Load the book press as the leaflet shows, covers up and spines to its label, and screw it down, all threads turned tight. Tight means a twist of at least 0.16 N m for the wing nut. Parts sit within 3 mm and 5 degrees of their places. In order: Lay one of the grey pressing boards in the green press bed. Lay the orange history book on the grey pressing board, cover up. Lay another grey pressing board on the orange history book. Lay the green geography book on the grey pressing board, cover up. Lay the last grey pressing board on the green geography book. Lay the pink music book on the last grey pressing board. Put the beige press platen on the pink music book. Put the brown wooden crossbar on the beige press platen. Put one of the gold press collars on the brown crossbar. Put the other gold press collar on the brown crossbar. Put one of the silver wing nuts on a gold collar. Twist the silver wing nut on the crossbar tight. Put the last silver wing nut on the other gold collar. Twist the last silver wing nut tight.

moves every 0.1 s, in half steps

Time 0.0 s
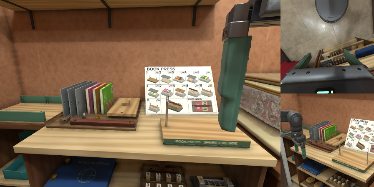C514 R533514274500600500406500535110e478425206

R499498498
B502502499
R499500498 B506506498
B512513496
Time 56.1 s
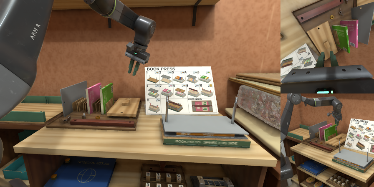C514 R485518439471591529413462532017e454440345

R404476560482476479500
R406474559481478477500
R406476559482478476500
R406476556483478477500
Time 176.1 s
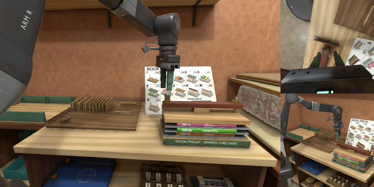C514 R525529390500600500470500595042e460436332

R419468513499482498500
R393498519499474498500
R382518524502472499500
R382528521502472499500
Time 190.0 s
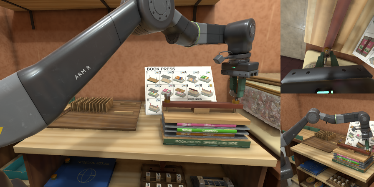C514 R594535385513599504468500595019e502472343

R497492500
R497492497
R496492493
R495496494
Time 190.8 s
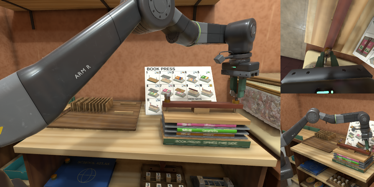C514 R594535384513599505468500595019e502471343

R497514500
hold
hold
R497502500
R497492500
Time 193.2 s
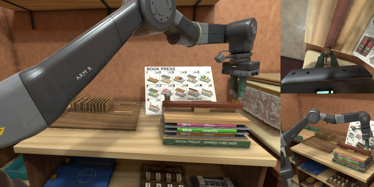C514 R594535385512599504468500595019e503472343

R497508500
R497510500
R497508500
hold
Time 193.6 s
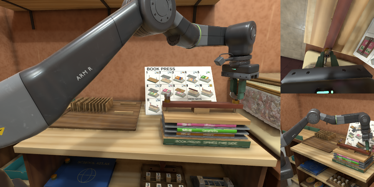C514 R594537385512599504468500595019e503472343

hold
R496500498500524500500
R496500498500552500500
R496500498500574500500
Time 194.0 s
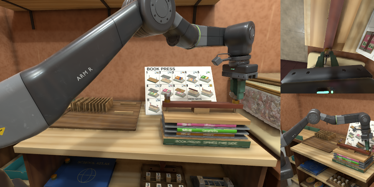C514 R594537385513599502486500599019e503473344

R496500498500588500500
R497500500500590500500
R497500500500580500500
R497500500500548500500
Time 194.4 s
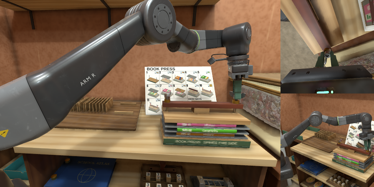C514 R594537385511599494547500588019e505478347

R497500500500518500500
hold
hold
R497500500500500500533
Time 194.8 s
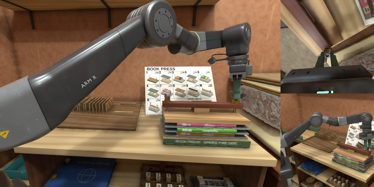C514 R594537385511599493554500584019e505479348

hold
hold
hold
hold
hold
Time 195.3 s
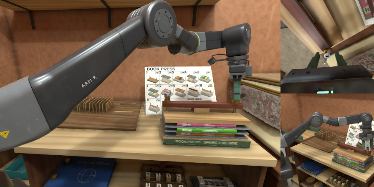C514 R594538385511599493554500584052e505480348

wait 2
R497484490502498499500
R498472479502496499500
R504476473500496500500
R508492475500494500500
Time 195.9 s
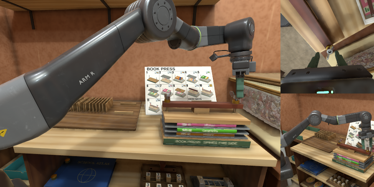C514 R595534381511599493552500585052e505476345

R504500471500492500500
R496498464500490500500
R486498468500490500500
R477498473500490500500
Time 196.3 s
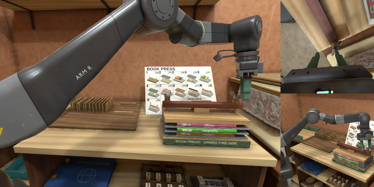C514 R595534375511599495546500589052e503470341

R469498482500490500500
R464498494500490500500
R465498508498488501500
R470498520498488501500
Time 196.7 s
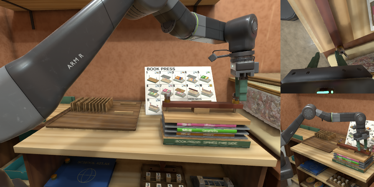C514 R588534373512599495539500592052e498462338

R480498530500490500500
R493498535500490500500
R507498533500488500500
R519498531500488500500
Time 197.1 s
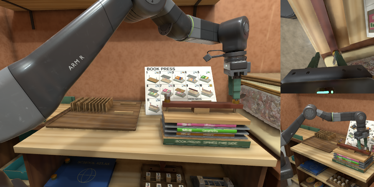C514 R587534379512599496532500595051e498465342

R529498522502490499500
R535500510502490499500
R536500493502490499500
R533500480500490500500
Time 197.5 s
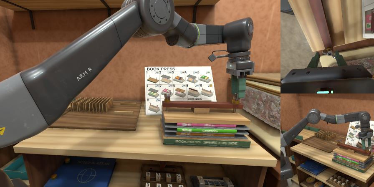C514 R594535382512599497524500597052e503474344

R525498471500490500500
R513498466502490499500
R499496464500490497500
R486496465499490498500
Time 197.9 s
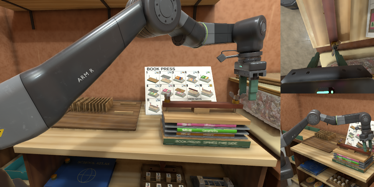C514 R598535376513599499516499599052e505472340

R475498471500490500500
R468498480500490500500
R465498496497490500500
R467498510498488501500
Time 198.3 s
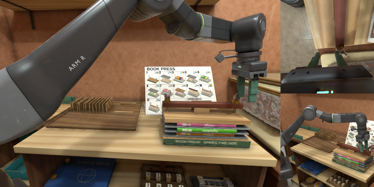C514 R593535372513599499509500600052e500464337

R473498523500488500500
R480498530500490500500
R493498535500490500500
R506498535500488500500
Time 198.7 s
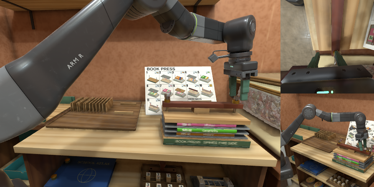C514 R589535377513599500501500600051e498463339

R517498533500488500500
R528500524500488500500
R536500509502490499500
R537498495502490499500
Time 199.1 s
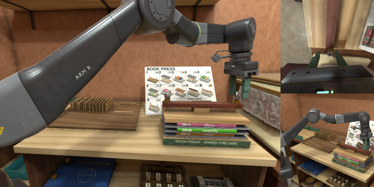C514 R595535382513599501492500600052e503473343

R533498483502490499500
R526498472502492499500
R513498466502492499500
R500498463499490498500
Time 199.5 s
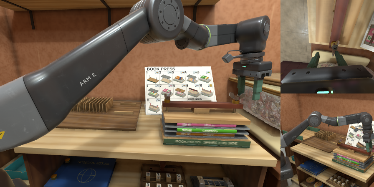C514 R600535378512599503484499599052e507476341

R487498463499490498500
R477498473500490500500
R467496486500490500500
R463498497500490500500
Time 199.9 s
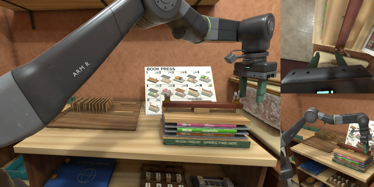C514 R597535372512599503477500597052e503467337

R465498511500488500500
R473498523500488500500
R483498533500490500500
R493498535500490500500
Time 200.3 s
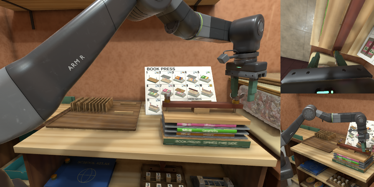C514 R592535376512599504469500595051e500464338

R505498537500488500500
R517498533500488500500
R529500522500490500500
R537498510502490499500
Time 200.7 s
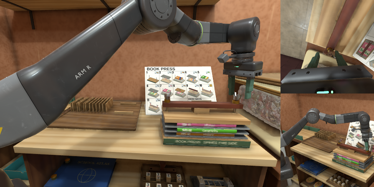C514 R594535382511599504462501593052e504473342

R536498496502490499500
R531498484502490499500
R522498473502490499500
R513498466500490500500
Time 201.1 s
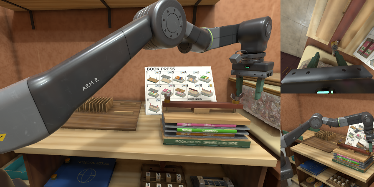C514 R602535381511599506454500589052e509480342

R499498462500492500500
R487498466500490500500
R474496475499490498500
R467498483499490498500
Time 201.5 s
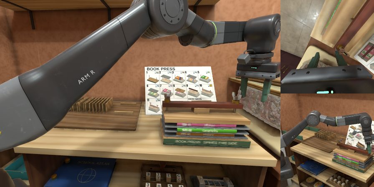C514 R601535374511599507448500585052e507473337

R465498498500490500500
R465498511500488500500
R473498523500488500500
R480498532498490501500
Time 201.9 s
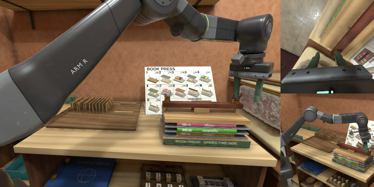C514 R595535375511599508441500581051e503466337

R491498539500490500500
R504498539500488500500
R515498530500490500500
R521500522500492500500
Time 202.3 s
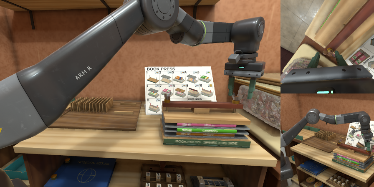C514 R596535383510599508435500576052e505473341

R520498512502494499500
R512498505502496499500
R493500501
R476504499
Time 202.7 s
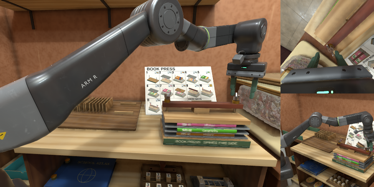C514 R598536385509599509432500573052e507477343

R477502498
hold
hold
hold
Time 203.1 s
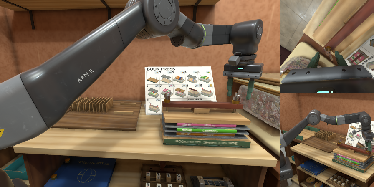C514 R596537385510599509432500573052e505474342

R492504499
R487510500
R489506499
R494500500
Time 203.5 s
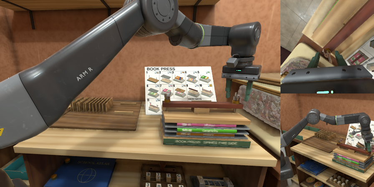C514 R594538385510599509432500574052e504472342

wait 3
R496498498500500500460
R496498498500500500460
R497498500500500500460
hold
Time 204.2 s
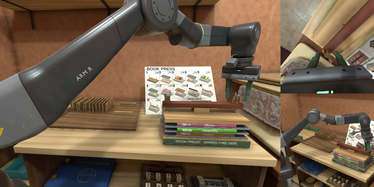C514 R594538385509599509432500574043e504472342

hold
R496496498500500500467
hold
hold
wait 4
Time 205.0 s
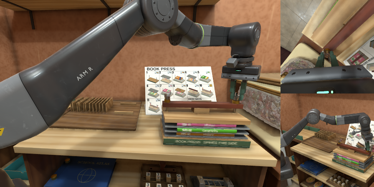C514 R594538385509599509432500574019e504472342

R499496498500530500500
R499496498500562500500
R497496500500584500500
R497496500500596500500
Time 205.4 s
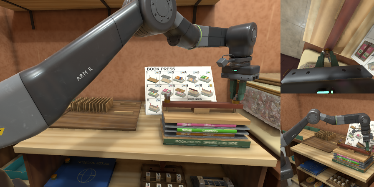C514 R594539385512599505458500591019e503473343

R497496500500598500500
R497496500500592500500
R497496500502574499500
R497496500502556499500
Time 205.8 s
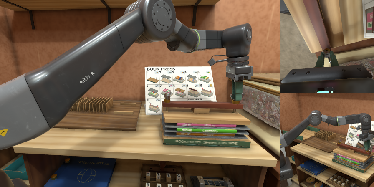C514 R594539385512599496531500595019e504476346

R497496500500546500500
R497496500500538500500
R497496500502532499500
R497496500502530499500
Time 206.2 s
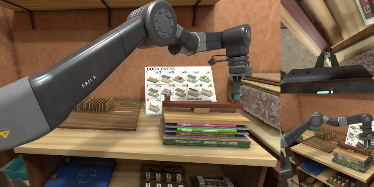C514 R594539385510599493557500582020e505480348

R496496501500526500500
R496496501499522498500
hold
R497498500500498500500
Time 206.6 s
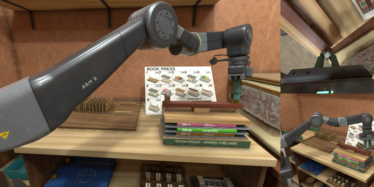C514 R594538385509599494565499576021e506480347

hold
hold
hold
hold
R497498500500500500500
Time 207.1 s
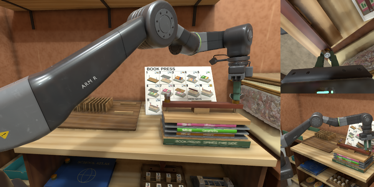C514 R594538385509599494563498578020e506480347

hold
hold
hold
R497498500500502500522
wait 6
